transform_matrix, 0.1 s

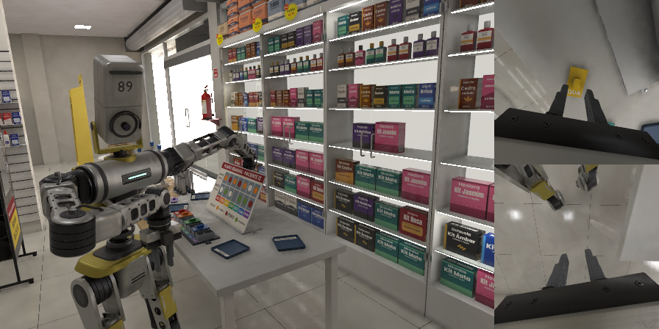R 266 -68 101, 0 0 -100, 26 96 0, 32. L 68 745 65, -4 -8 -100, -94 -33 7, 32. Base. Camera 983 -721 589, -52 83 -20, 85 52 -5
right matrix: -0.965 0.263 -0.002 0.266 0.263 0.965 -0.001 -0.068 0.002 -0.002 -1.000 0.101; gripper: 0.032
left matrix: 0.330 -0.943 -0.042 0.068 -0.942 -0.326 -0.079 0.745 0.061 0.066 -0.996 0.065; gripper: 0.032
base: 0.000 0.000 0.000

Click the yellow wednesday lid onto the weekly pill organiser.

left matrix: 0.330 -0.943 -0.042 0.067 -0.942 -0.326 -0.079 0.745 0.061 0.066 -0.996 0.055
